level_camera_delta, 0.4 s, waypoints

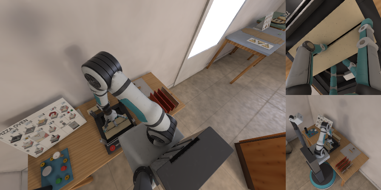R -249 838 279, 12 98 -17, -55 20 81, 60, tips 0 -40 146, 102 -34 138, 21 30 146, -21 30 146, -101 -33 139. Base. Camera 906, 0 83 56, 100 0 0

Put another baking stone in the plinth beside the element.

R500500500500500500509t500499499i505499496m505504500r496504500l492498494 B500500500
